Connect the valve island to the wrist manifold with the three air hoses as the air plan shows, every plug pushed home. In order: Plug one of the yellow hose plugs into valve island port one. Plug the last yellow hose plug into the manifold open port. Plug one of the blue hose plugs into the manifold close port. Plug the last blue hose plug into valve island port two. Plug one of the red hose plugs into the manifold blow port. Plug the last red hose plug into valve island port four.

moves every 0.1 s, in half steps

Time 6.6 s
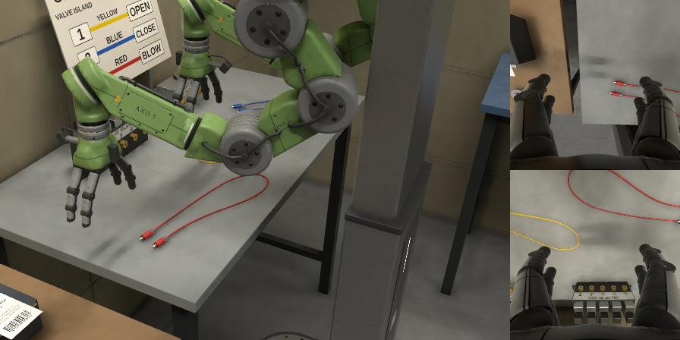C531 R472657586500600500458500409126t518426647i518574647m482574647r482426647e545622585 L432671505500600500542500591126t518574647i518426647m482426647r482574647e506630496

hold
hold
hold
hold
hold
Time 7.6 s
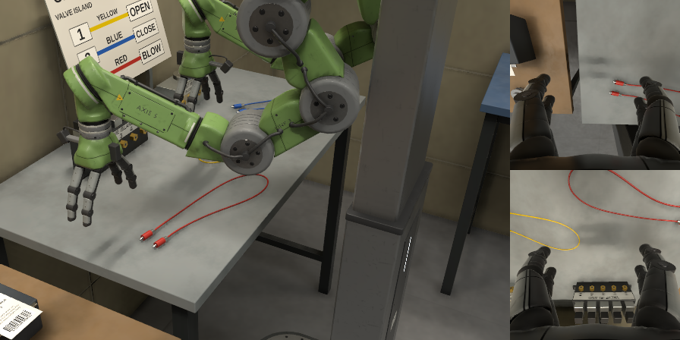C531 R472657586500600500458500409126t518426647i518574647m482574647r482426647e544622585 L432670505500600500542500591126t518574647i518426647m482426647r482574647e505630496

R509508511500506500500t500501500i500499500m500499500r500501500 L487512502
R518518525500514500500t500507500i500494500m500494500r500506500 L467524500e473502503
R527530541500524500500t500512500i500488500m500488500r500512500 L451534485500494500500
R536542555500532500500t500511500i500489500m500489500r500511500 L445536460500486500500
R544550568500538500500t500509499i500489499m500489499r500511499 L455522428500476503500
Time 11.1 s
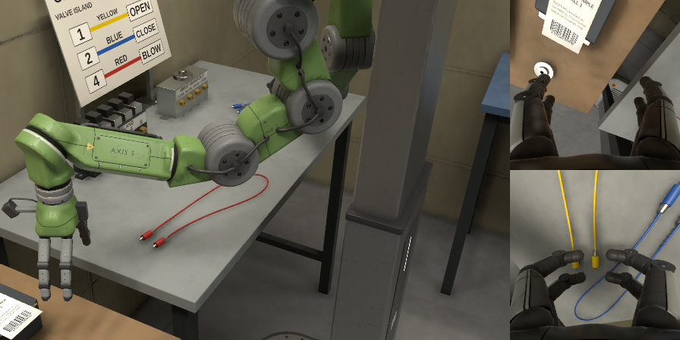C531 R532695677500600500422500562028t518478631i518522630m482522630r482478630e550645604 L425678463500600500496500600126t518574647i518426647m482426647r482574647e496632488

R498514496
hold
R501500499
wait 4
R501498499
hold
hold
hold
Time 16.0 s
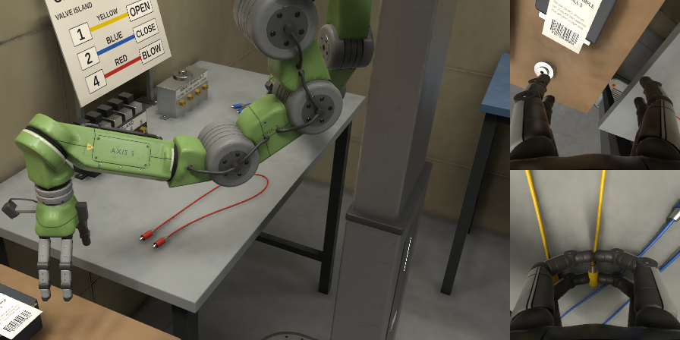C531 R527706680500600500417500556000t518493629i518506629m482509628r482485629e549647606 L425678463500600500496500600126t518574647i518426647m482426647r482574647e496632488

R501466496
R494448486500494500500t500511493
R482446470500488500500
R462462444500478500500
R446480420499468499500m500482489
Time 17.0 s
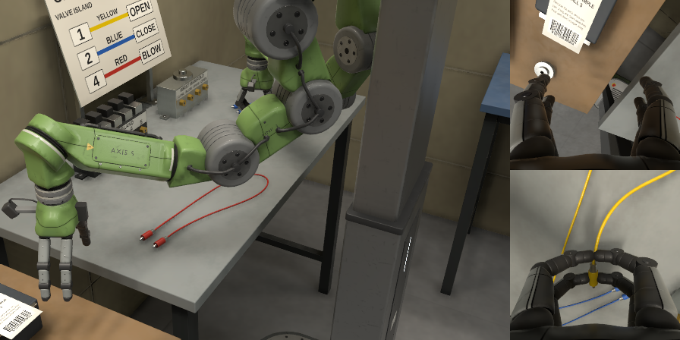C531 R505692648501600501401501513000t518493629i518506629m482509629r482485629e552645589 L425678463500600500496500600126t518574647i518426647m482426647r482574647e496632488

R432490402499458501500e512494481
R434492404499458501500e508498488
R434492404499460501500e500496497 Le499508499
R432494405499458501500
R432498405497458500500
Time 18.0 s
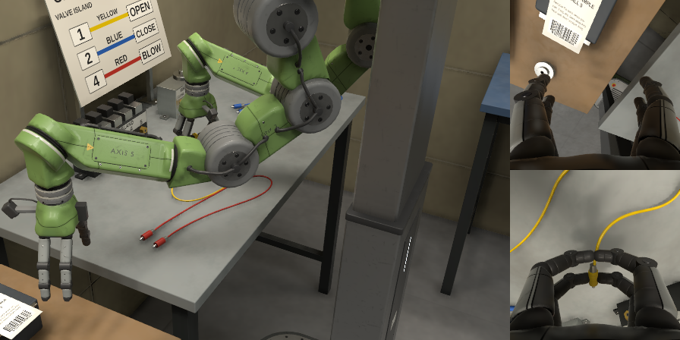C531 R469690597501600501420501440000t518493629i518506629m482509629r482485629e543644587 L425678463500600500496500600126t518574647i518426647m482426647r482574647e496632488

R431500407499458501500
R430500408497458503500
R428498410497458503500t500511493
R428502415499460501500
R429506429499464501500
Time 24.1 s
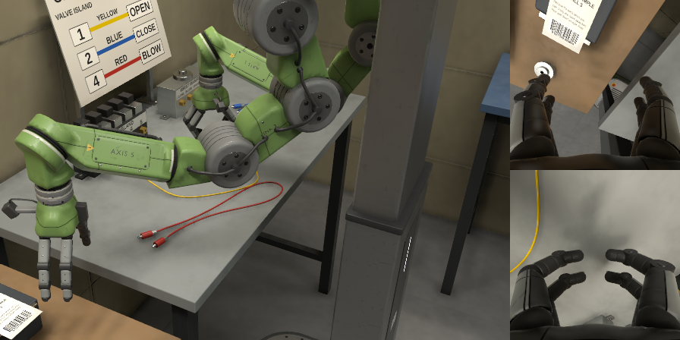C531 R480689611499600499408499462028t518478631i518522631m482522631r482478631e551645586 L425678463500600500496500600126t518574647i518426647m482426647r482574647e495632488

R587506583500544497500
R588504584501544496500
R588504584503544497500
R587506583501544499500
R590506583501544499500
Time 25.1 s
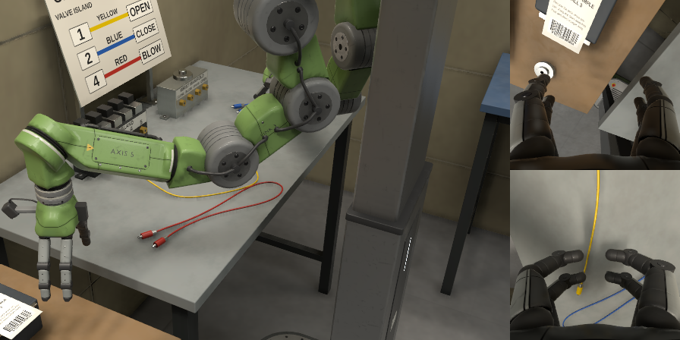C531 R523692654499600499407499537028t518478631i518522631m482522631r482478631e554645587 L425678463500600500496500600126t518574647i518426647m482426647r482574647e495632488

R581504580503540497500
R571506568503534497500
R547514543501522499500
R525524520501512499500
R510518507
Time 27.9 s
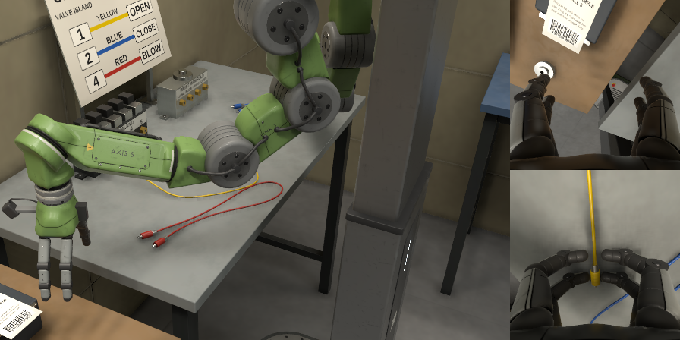C531 R539705671500600500422500563015t518484630i518515630m482515630r482485631e553649595 L425678463500600500496500600126t518574647i518426647m482426647r482574647e495632488

Rt500503500i500495500m500495500r500505500
Rt500503500i500495500m500501500r500500501
Rt500504500i500495500m500501500r500499500
Rt500504500i500495500
Rt500504500i500495500
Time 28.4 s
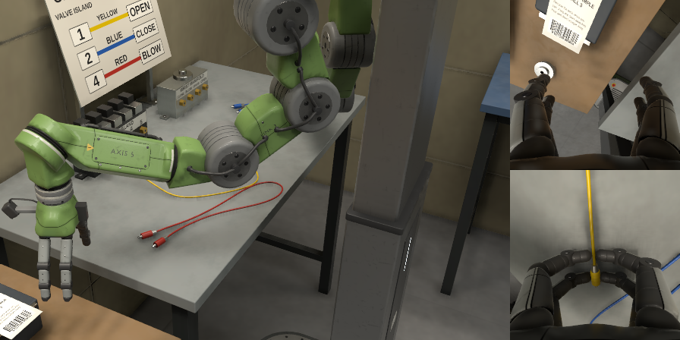C531 R539706671500600500422500563003t518489630i518508630m482514630r482486630e553649595 L425678463500600500496500600126t518574647i518426647m482426647r482574647e495632488

Rt500503500i500496500
Rt500504500i500495500
hold
Rt500499500i500499500m500499500r500501500
Rt500504497i500492495m500491496r500509496
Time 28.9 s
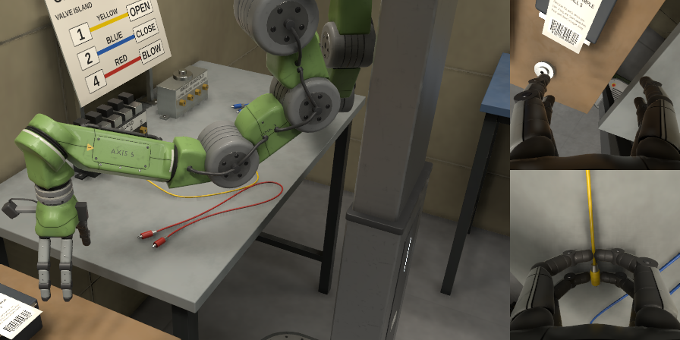C531 R539705671500600500422500563000t518491631i518507631m482514631r482486631e553649595 L425678463500600500496500600126t518574647i518426647m482426647r482574647e495632488

Rt500509493i500485489m500484491r500516491
Rt500513491i500480486m500480487r500520487
Rr500519488
Rm500482489r500518489
Rt500510494i500484489
R501498499
R503482500
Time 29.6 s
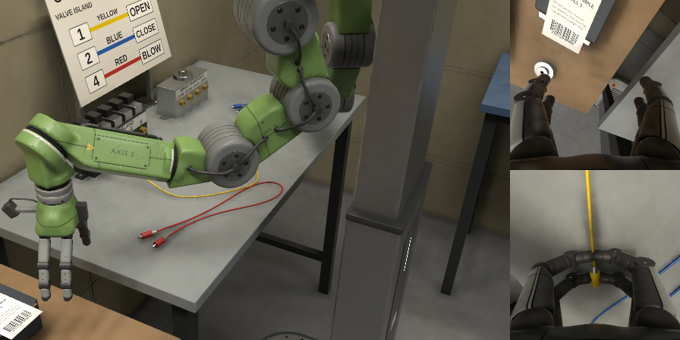C531 R539706670500600500422500563000t518493629i518503629m482512629r482488629e553649595 L425678463500600500496500600126t518574647i518426647m482426647r482574647e495632488

R501464499t500511493i500483488
R491450498500488500500r500519489
R477446495500474500500m500482489
R463458493500458500500
R450476492499446501500
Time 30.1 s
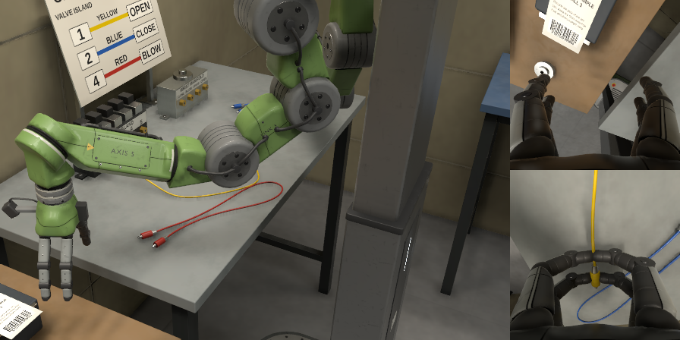C531 R535695670500600501412500548000t518493629i518503629m482512629r482488629e552646596 L425678463500600500496500600126t518574647i518426647m482426647r482574647e495632488

R447484492499438501500
R446484494500438500500
R446486494500438500500
R446486497499438501500
R446488497499438501500
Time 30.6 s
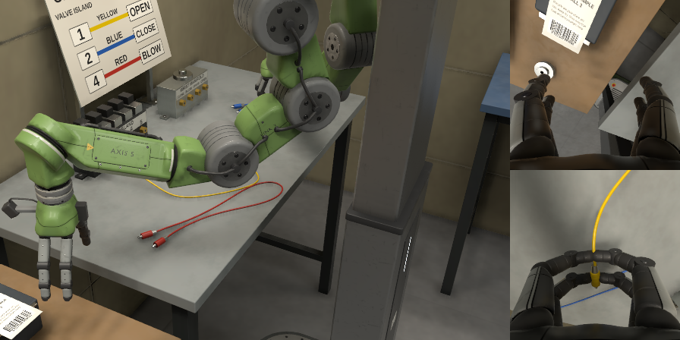C531 R521691668501600500400501498000t518493629i518503629m482512629r482488629e549644599 L425678463500600500496500600126t518574647i518426647m482426647r482574647e495632488

R446490497500438500500
R448494498500438500500
R446494499500438503500
R445496501500438503500
R446494502500440500500
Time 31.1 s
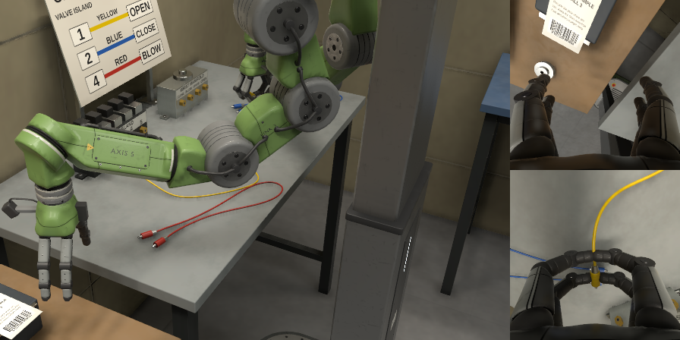C531 R504689668500600500421500438000t518493629i518503629m482512629r482488629e544641603 L425678463500600500496500600126t518574647i518426647m482426647r482574647e495632488

R446494502500442500500
R449494502500444503500
R460496502500456503500
R475498501501472501500
R487498502501486501500
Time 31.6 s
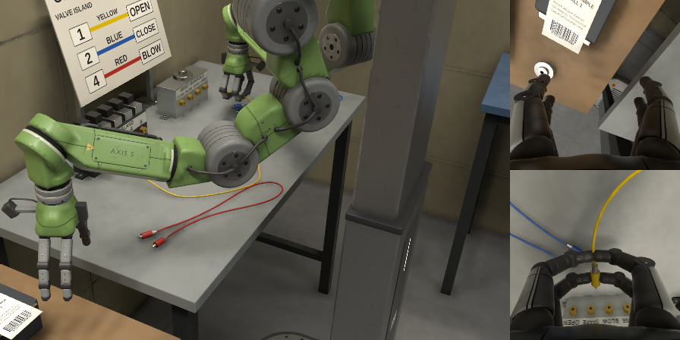C531 R492689668500600500455500411000t518493629i518503629m482512629r482488629e538638607 L425678463500600500496500600126t518574647i518426647m482426647r482574647e496632488

R497498500500494500500
hold
R501498499
hold
hold
R496504516
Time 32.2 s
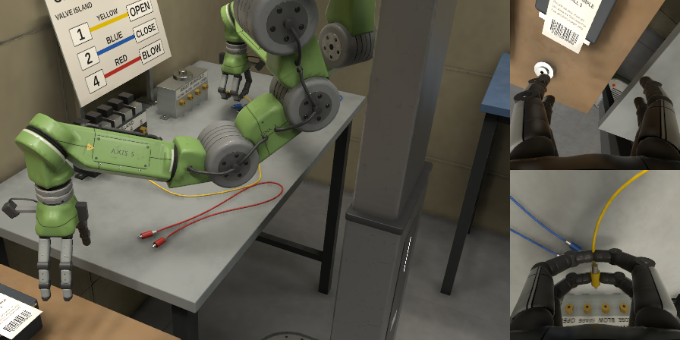C531 R492688668500600500457500410000t518493629i518503629m482512629r482488629e538638608 L425678463500600500496500600126t518574647i518426647m482426647r482574647e496632488

R491510533
R482516552
R479522565
R477522569
R479520567
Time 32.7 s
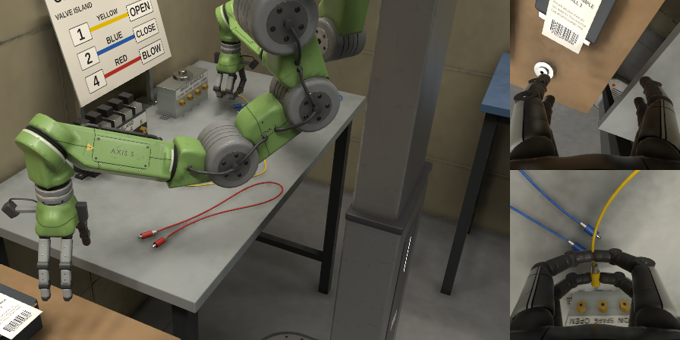C531 R487693680501600500457500410000t518493629i518503629m482512629r482488629e531635620 L425678463500600500496500600126t518574647i518426647m482426647r482574647e496632488

R484514553
R490510534
R496504516
R500500506
hold
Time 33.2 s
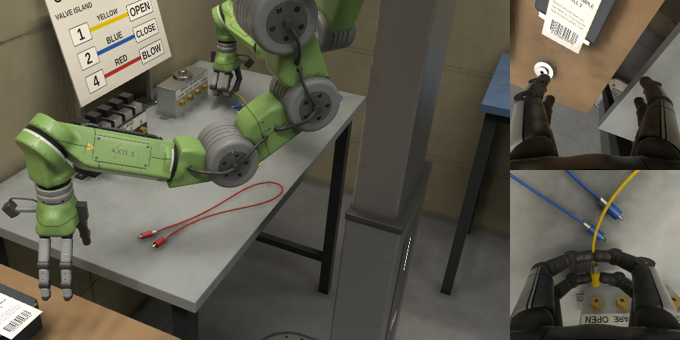C531 R484696691501600500457500410000t518493629i518503629m482512629r482488629e527631627 L425678463500600500496500600126t518574647i518426647m482426647r482574647e496632488

hold
hold
hold
hold
hold
R501498499
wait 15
R487498505
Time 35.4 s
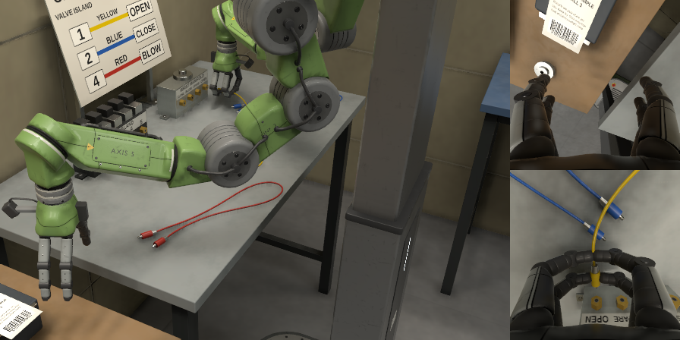C531 R484696691500600500457500410000t518493629i518503629m482512629r482488629e527632627 L425678463500600500496500600126t518574647i518426647m482426647r482574647e496632488

R474498511500502500500
R472498512
R475498512
R478498509
R482498508
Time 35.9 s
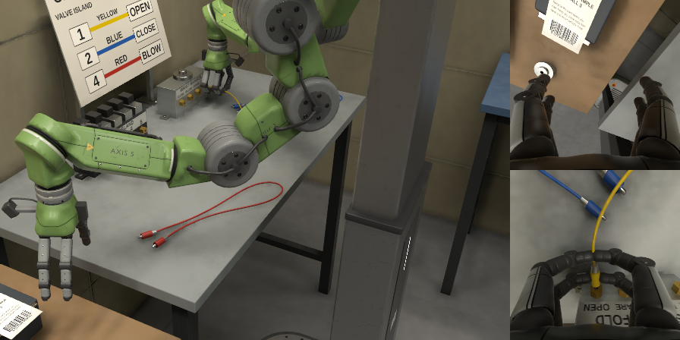C531 R476697694501600500456500410000t518493629i518503629m482512629r482488629e521627632 L425678463500600500496500600126t518574647i518426647m482426647r482574647e496632488

R482496508
R476494511
R472494512
R468492517501500501500
R475494512m500481489
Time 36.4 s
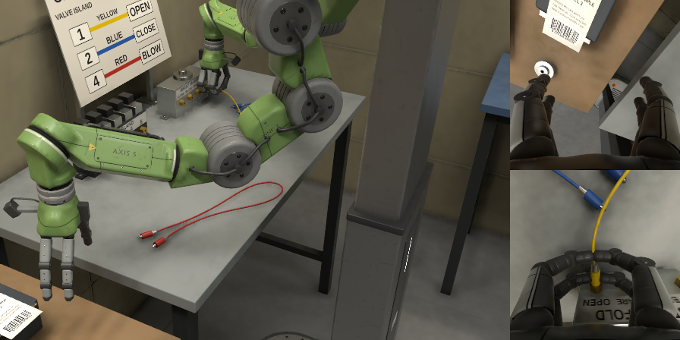C531 R474697695501600499456500410000t518493629i518503629m482512629r482489629e518623635 L426678462500600500496500600126t518574647i518426647m482426647r482574647e495632488

hold
R486494509
R496496504
R501496501
R506496497
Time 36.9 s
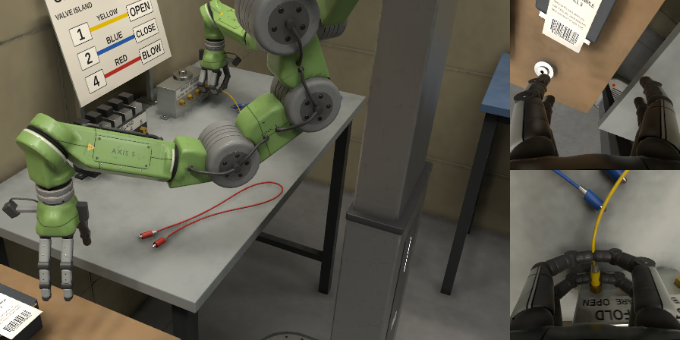C531 R474697695500600500456500410000t518493629i518504629m482512629r482488629e519625634 L425678463500600500496500600126t518574647i518426647m482426647r482574647e495632488

R506496497500500500500
hold
hold
R500498500i500483488
R497498500t500506496i500490493m500487493r500513493
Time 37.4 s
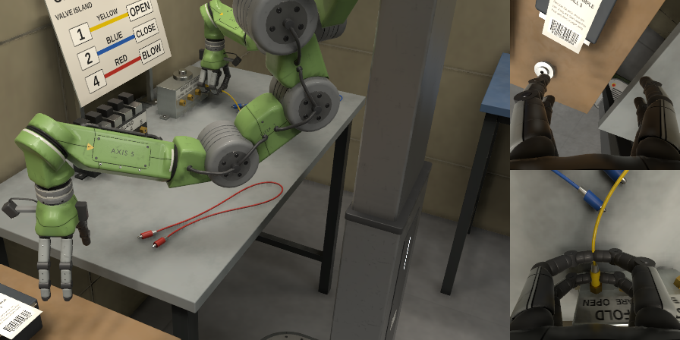C531 R474696695500600500456500410000t518493629i518504629m482512629r482488629e520626633 L425678463500600500496500600126t518574647i518426647m482426647r482574647e496632488

Rt500496500i500504499m500498498r500502498
R500494500t500489502i500514502m500506501r500494501
R504480498t500487502i500516502m500507501r500493501
R511466494t501489501i500515501m500507501r500493501
R533462482t500496501i500507501m500504501r500496501
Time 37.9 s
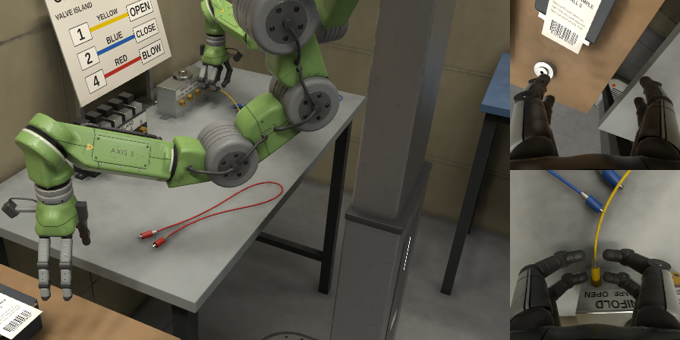C531 R475692695500600500456500410024t518480631i518520630m482519630r482481631e521626632 L425678463500600500496500600126t518574647i518426647m482426647r482574647e496632488

R555466472500498500500t500501500i500501500m500501500r500499500
R576480464499486499500t500499500i500501500m500503500r500497500
R585494464499468499500m500502500
R567506477499448499500m500502500
R542512493499432499500i500501500r500499500
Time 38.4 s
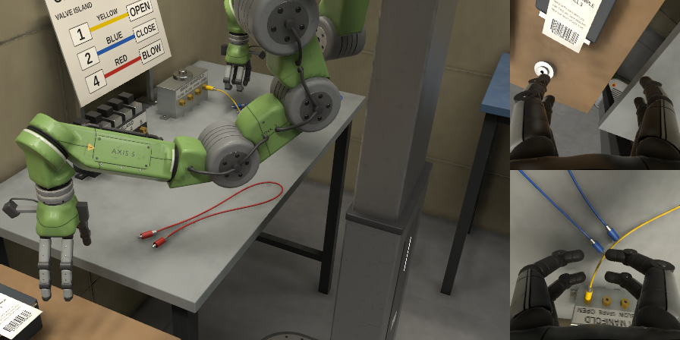C531 R493689688499600501483501401027t519479631i518521631m482522631r482478631e533633622 L425678463500600500496500600126t518574647i518426647m482426647r482574647e496632488

R526516502499426499500
R519516503499426499500
R517512502499432499500
R516512501500442500500
R511518500501462501500
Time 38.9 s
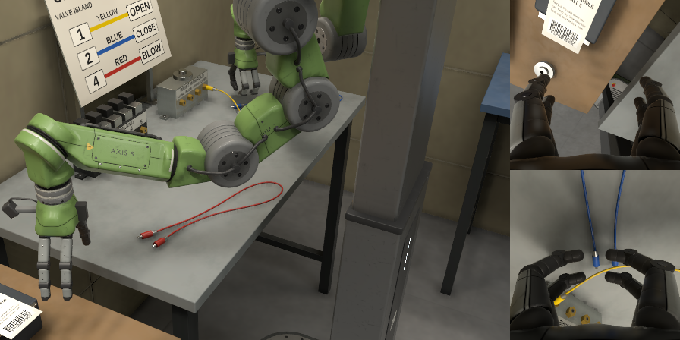C531 R497693689500600499543500410027t519478631i518522631m482522631r482478631e535633622 L425678463500600500496500600126t518574647i518426647m482426647r482574647e496632488

R506524500503482500500
R503518500501492499500
R500508500
hold
hold
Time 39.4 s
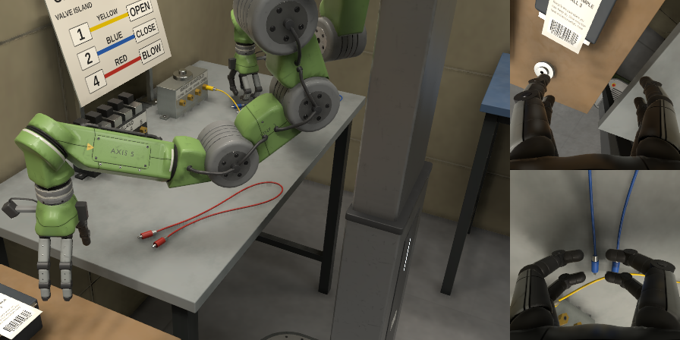C531 R497696689500600500548500412027t519478631i518522631m482522631r482478631e535634621 L425678463500600500496500600126t518574647i518426647m482426647r482574647e496632488

R503498497
hold
R501500499
R496514499500504500500
R491528498500508500500t500503500i500497500m500497500r500503500
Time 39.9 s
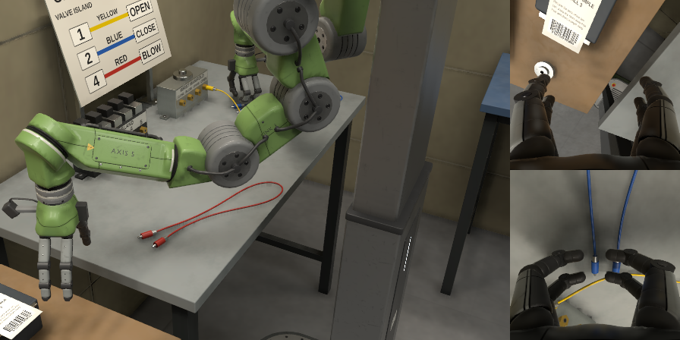C531 R497699689500600500546500411027t519478631i518522631m482522631r482478631e535634621 L425678463500600500496500600126t518574647i518426647m482426647r482574647e496632488

R490532502500508500500t500502499i500497499m500497499r500503499
R492526509501508501500t500506497i500491496m500491496r500509496
R494518516501510501500t500501500i500499500m500499500r500501500
R494510519501510501500t500504498i500493497m500493497r500507497
R495510514500508500500t500508496i500488494m500488494r500513494
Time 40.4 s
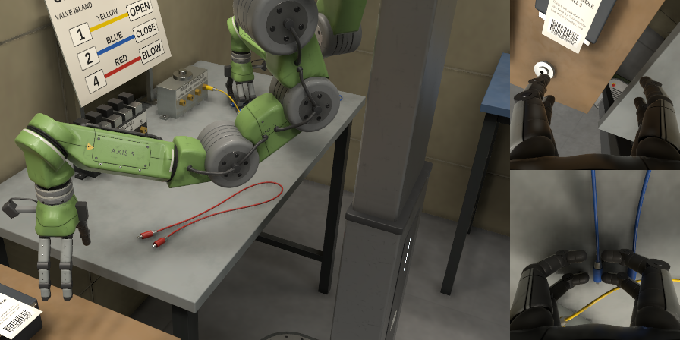C531 R494704692500600500538500408015t519484629i518515628m482515628r482485628e533634625 L425678463500600500496500600126t518574647i518426647m482426647r482574647e496632488

R496512507500506500500t500511494i500483491m500483491r500517491
R499508504t500497503i500505504m500505504r500495504
Rm500506504r500494504
R501504499i500513507m500507505r500492505
Ri500510504m500505503
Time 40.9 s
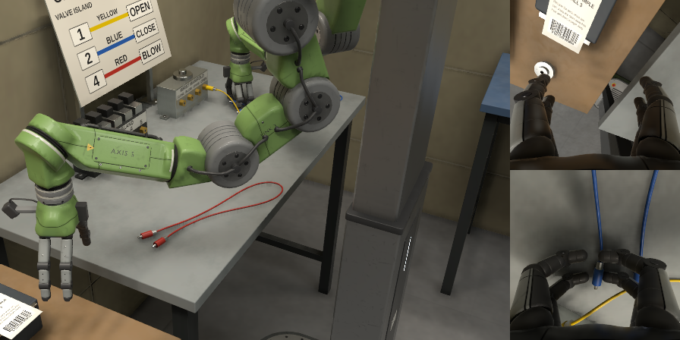C531 R494705693500600500537500407013t519483630i518512628m482518631r482483631e531633627 L425678463500600500496500600126t518574647i518426647m482426647r482574647e496632488

Ri500509504r500498500
Rt500506500i500502504m500498501r500503500
Rt500507500i500498503m500495500r500505500
Ri500497502m500494500
Rt500503500i500497502m500494500r500506500
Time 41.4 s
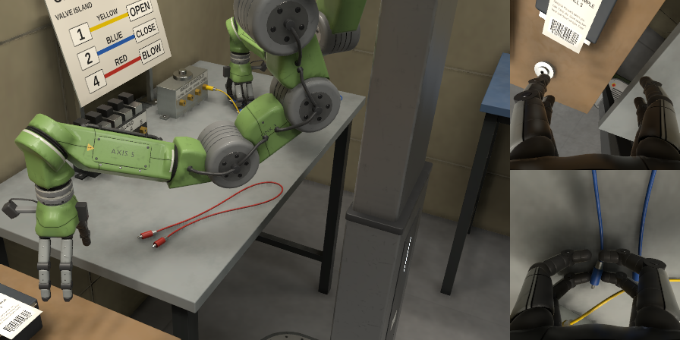C531 R494705693500600500536500407007t519489631i518512629m482514631r482486631e531633627 L425678463500600500496500600126t518574647i518426647m482426647r482574647e496632488

Rt500503500i500497502m500494500r500506500
Ri500497502m500500499r500501499
Rt500503500i500497502
Rt500504500i500497502
Rt500504500i500497502
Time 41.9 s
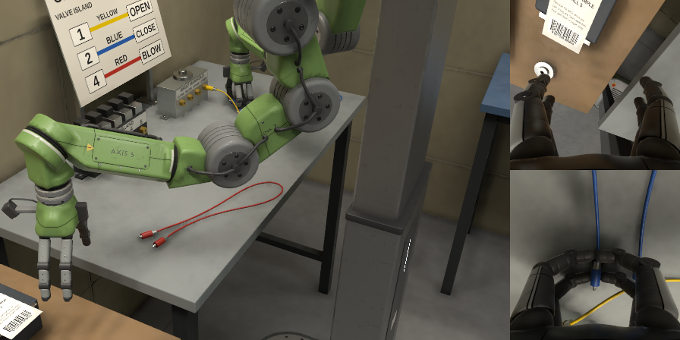C531 R494705693500600500536500407000t519493631i518507629m482514631r482487631e531633626 L425678463500600500496500600126t518574647i518426647m482426647r482574647e495632488

Rt500504500i500503502
Rt500504500i500503502
Rt500505499
Rt500505499
Rt500502497i500496499m500494497r500505497
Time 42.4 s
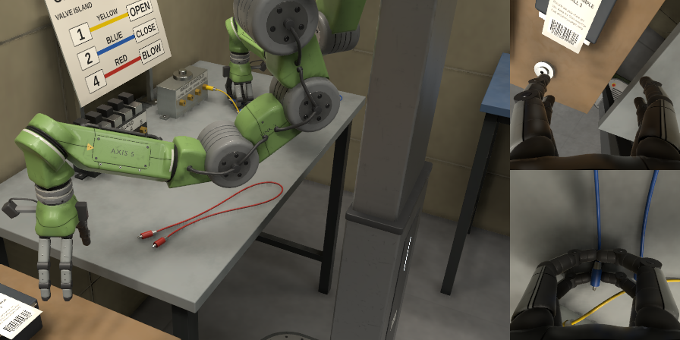C531 R493705693500600501537500407000t519497631i518509629m482514631r482487631e531633627 L425678463500600500496500600126t518574647i518426647m482426647r482574647e496632488

R504506496499500501500t500507494i500489495m500487493r500513493
Rt500511490i500482490m500481489r500519489
Rt500512490i500482489m500481488r500519488
Rt500512491i500482490m500486491r500514491
Rm500488493r500512493
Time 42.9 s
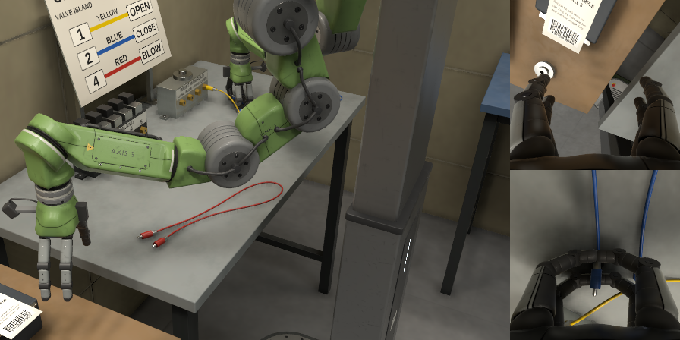C531 R493705693500600500536500407000t519497629i518508628m482506626r482495626e532633627 L425678463500600500496500600126t518574647i518426647m482426647r482574647e496632488

hold
Ri500482489
Rt500512492
Rm500487492
Ri500481489
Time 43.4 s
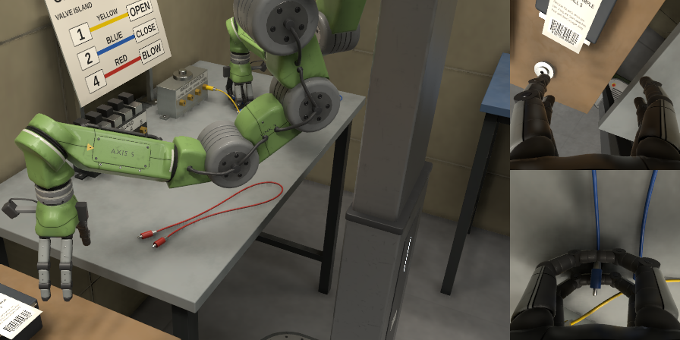C531 R493705693500600500536500407000t519498629i518508628m482506627r482495627e531633627 L425678463500600500496500600126t518574647i518426647m482426647r482574647e496632488

hold
Ri500482489m500488492
Rt500505496i500489494m500494496r500506496
Rt500491501i500503499m500506501r500493501
Rt500482502i500513502m500515503r500484503
Rt500482503i500516503m500515503r500484504
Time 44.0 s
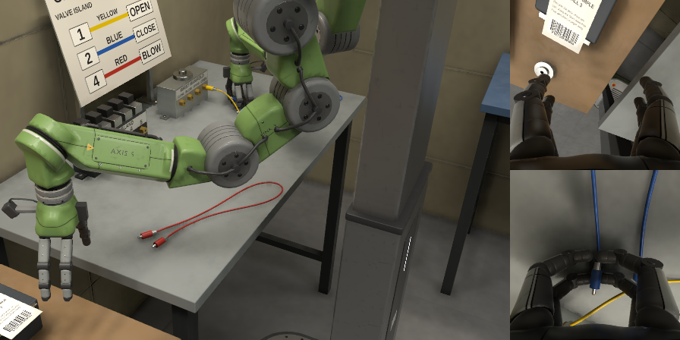C531 R493706693500600500536500407009t519487630i518511627m482514629r482486629e532633626 L425678463500600500496500600126t518574647i518426647m482426647r482574647e496632488

Rt500485503i500517505r500488503
Rt500490502i500515504
R504504496i500512503
Rt500496500i500511503
Ri500509504
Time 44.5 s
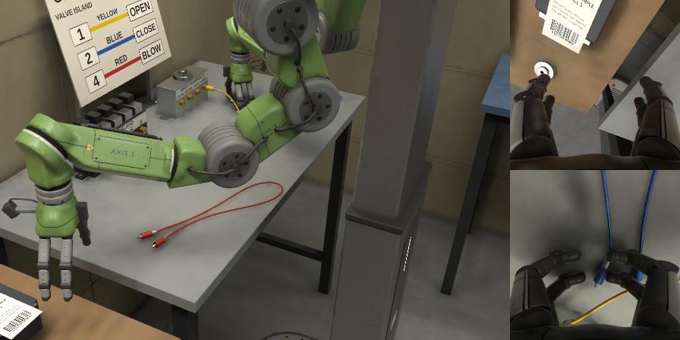C531 R494705693500600500537500407034t519474631i518524629m482522630r482478631e532633627 L425678463500600500496500600126t518574647i518426647m482426647r482574647e496632488

Rt500500499i500507504
Rt500503499
Ri500505505
Rt500503500
Ri500504505
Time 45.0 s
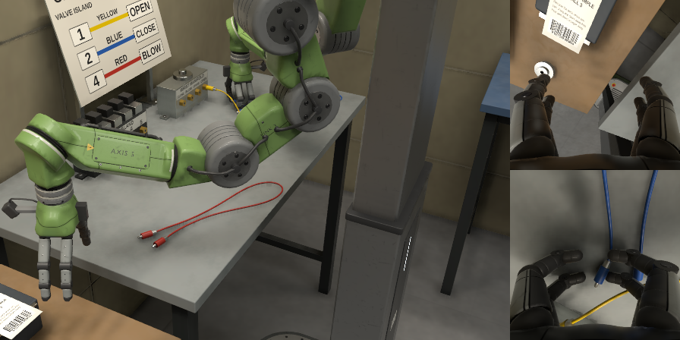C531 R493705693500600500537500407031t519477630i518524630m482522630r482478631e531633627 L425678463500600500496500600126t518574647i518426647m482426647r482574647e496632488

Ri500504505
R504506496i500504505
R503496497i500504505
R503486497i500504504
R503472497i500503503
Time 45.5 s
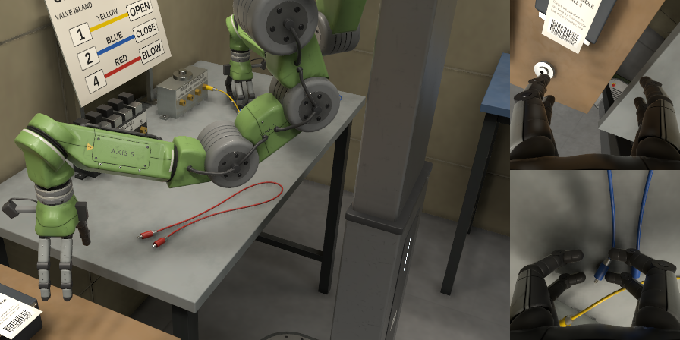C531 R494703693500600500537500407033t519478631i518526634m482522630r482478631e532633626 L425678463500600500496500600126t518574647i518426647m482426647r482574647e496632488

R501460499i500500501
R503462500i500496497
R501474499
R501486499
R501494499i500498498
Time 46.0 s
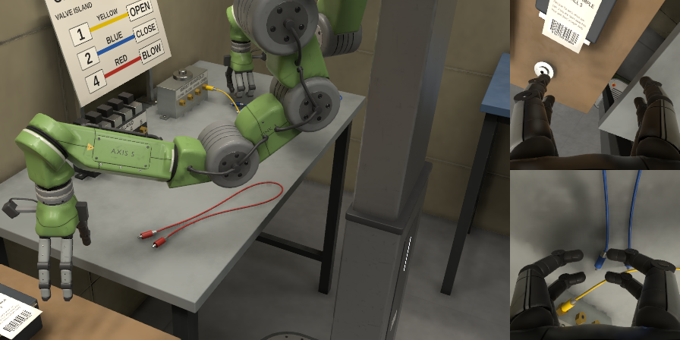C531 R494696693500600500537500407029t519478631i518523632m482522630r482478631e532632626 L425678463500600500496500600126t518574647i518426647m482426647r482574647e496632488

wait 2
R501498499
hold
R501498499500502500500
R504500496500510500500
R504504493500520500500
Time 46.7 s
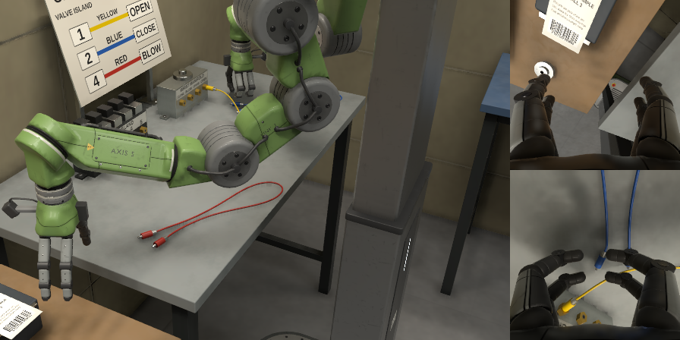C531 R494696693500600500534500406028t519478631i518522630m482522630r482478631e532632626 L425678463500600500496500600126t518574647i518426647m482426647r482574647e496632488

R507508487500534500500
R508510486500544500500
R507516487500542500500
R505522491500532500500t500502500i500497500m500498500r500503500
R504524501500520500500t500501499i500498499r500502499
